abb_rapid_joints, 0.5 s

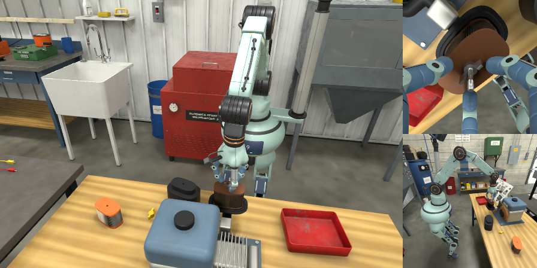R joints 0 28 93 0 52 158, 521 -3 202, -1 0 -100, -93 -36 1, 41, tips 0 -29 147, 25 14 146, -25 14 147. Torso joints 287. Base. Camera 1132 89 740, -82 -26 -51, -30 95 1
MoveAbsJ [0.3,28.4,92.5,0.1,52.3,158.4], vmax, fine, tool0;
g_MoveTo 41.4;
Set_thumb [0.0,-29.0,147.1];
Set_index [24.6,14.1,146.4];
Set_middle [-24.9,14.4,146.8];
Set_torso [287.4];
Set_base [0.0,0.0,0.0];

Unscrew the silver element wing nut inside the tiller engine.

MoveAbsJ [-0.1,28.2,94.0,0.0,51.2,154.2], vmax, fine, tool0;
g_MoveTo 23.0;
Set_thumb [0.0,-19.8,146.9];
Set_index [17.2,10.2,146.6];
Set_middle [-16.8,9.4,146.7];
